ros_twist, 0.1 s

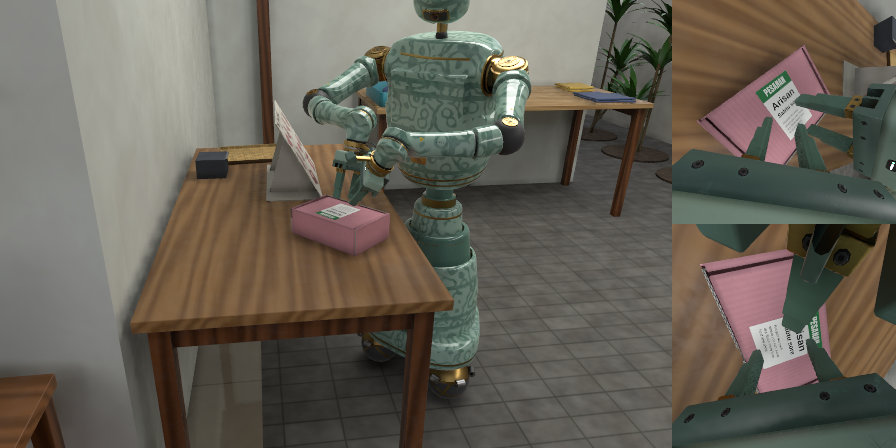R 529 5 120, 32 1 -95, 95 3 32, 60. L 555 64 138, 0 -61 -79, -71 -56 42, 32. Base. Camera 1599 946 641, -68 -62 -40, -67 74 1

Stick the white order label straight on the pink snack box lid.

right_twist: {linear: {x: 0.068, y: 0.004, z: -0.066}, angular: {x: 0.05, y: 0.82, z: -0.01}}
right_gripper: {position: 0.066}
left_twist: {linear: {x: -0.004, y: 0.261, z: 0.097}, angular: {x: 0.00, y: 0.00, z: 0.00}}
left_gripper: {position: 0.060}
cmd_vel: {linear: {x: 0.000, y: 0.000}, angular: {z: 0.00}}
